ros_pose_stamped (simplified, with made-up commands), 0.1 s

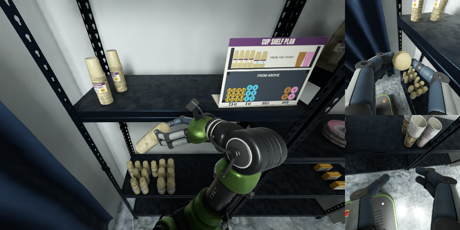R 311 -220 755, 60 -31 -74, -10 -94 32, 55, tips 0 -37 146, 12 35 146, -12 36 146. L 407 16 1316, 33 86 -38, 92 -39 -8, 32, tips 0 24 144, 12 -24 147, -12 -25 146. Base. Head 0 38. Camera 124 -10 1597, 78 0 -62, 0 -100 -1
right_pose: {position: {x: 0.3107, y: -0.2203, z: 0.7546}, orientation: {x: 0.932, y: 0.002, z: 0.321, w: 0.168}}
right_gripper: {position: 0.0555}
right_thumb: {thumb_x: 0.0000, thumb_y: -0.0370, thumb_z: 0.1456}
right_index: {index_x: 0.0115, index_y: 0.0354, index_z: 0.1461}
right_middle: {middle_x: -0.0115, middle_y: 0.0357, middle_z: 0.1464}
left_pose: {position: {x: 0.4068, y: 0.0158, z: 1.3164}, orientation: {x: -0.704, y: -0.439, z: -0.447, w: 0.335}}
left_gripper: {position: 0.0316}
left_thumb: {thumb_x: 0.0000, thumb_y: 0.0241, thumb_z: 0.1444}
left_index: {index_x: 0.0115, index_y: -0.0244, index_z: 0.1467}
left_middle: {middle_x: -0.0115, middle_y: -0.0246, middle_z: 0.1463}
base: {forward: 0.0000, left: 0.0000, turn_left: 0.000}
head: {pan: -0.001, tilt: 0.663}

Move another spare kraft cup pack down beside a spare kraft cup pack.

right_pose: {position: {x: 0.3073, y: -0.2160, z: 0.7571}, orientation: {x: 0.931, y: 0.002, z: 0.323, w: 0.171}}
right_gripper: {position: 0.0556}
right_thumb: {thumb_x: 0.0000, thumb_y: -0.0369, thumb_z: 0.1456}
right_index: {index_x: 0.0115, index_y: 0.0358, index_z: 0.1462}
right_middle: {middle_x: -0.0115, middle_y: 0.0355, middle_z: 0.1464}
left_pose: {position: {x: 0.4010, y: 0.0227, z: 1.3182}, orientation: {x: -0.704, y: -0.441, z: -0.447, w: 0.332}}
left_gripper: {position: 0.0166}
left_thumb: {thumb_x: 0.0000, thumb_y: 0.0112, thumb_z: 0.1404}
left_index: {index_x: 0.0115, index_y: -0.0123, index_z: 0.1435}
left_middle: {middle_x: -0.0115, middle_y: -0.0127, middle_z: 0.1433}
base: {forward: -0.0277, left: 0.0330, turn_left: 0.001}
